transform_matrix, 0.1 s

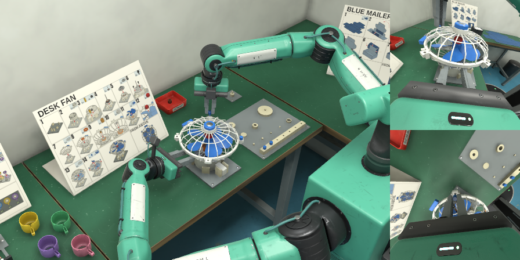R 658 -27 157, 1 1 -100, -72 -69 -1, 10. L 587 147 100, -3 -97 -26, -100 3 0, 31. Base. Camera -219 899 1168, 54 -53 -65, -69 -72 1
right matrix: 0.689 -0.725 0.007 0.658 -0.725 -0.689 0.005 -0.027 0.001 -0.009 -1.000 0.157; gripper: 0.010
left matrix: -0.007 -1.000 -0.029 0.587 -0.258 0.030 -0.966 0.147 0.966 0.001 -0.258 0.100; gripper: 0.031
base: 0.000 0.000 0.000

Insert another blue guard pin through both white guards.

right matrix: 0.689 -0.725 0.003 0.658 -0.725 -0.689 -0.004 -0.028 0.004 0.001 -1.000 0.152; gripper: 0.000
left matrix: -0.009 -0.999 -0.031 0.587 -0.260 0.032 -0.965 0.146 0.966 -0.001 -0.260 0.100; gripper: 0.021
